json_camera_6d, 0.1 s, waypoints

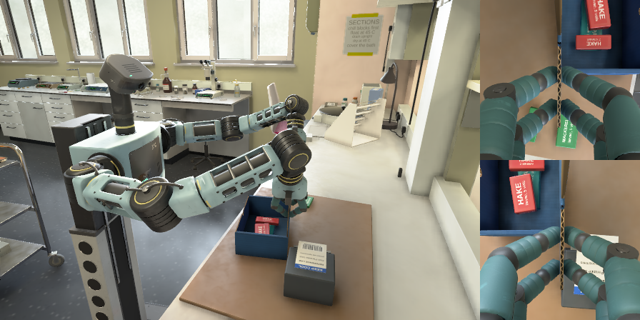R 129 125 787, 10 66 75, 98 6 -19, 0, tips 19 -5 130, 19 8 131, -19 8 131, -19 -5 130. L 187 21 1052, -8 99 -11, -98 -6 19, 0, tips 19 6 130, 19 -7 131, -19 -7 131, -19 6 130. Base. Camera 608, -1 -93 -36
{"right": {"position": [0.129, 0.125, 0.787], "rotation": [0.169, -0.752, 0.637, 0.980, 0.062, -0.188], "gripper": 0.000, "thumb": [0.019, -0.005, 0.130], "index": [0.019, 0.008, 0.131], "middle": [-0.019, 0.008, 0.131], "ring": [-0.019, -0.005, 0.130]}, "left": {"position": [0.187, 0.021, 1.052], "rotation": [-0.182, -0.121, -0.976, -0.980, -0.060, 0.190], "gripper": 0.000, "thumb": [0.019, 0.006, 0.130], "index": [0.019, -0.007, 0.131], "middle": [-0.019, -0.007, 0.131], "ring": [-0.019, 0.006, 0.130]}, "base": [0.000, 0.000, 0.000]}

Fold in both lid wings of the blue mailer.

{"right": {"position": [0.129, 0.125, 0.787], "rotation": [0.181, -0.752, 0.634, 0.978, 0.067, -0.200], "gripper": 0.001, "thumb": [0.019, 0.014, 0.118], "index": [0.019, -0.021, 0.111], "middle": [-0.019, -0.022, 0.111], "ring": [-0.019, 0.022, 0.111]}, "left": {"position": [0.186, 0.020, 1.052], "rotation": [-0.173, -0.125, -0.977, -0.982, -0.054, 0.181], "gripper": 0.000, "thumb": [0.019, -0.014, 0.119], "index": [0.019, 0.023, 0.111], "middle": [-0.019, 0.022, 0.112], "ring": [-0.019, -0.022, 0.111]}, "base": [0.000, 0.000, 0.000]}
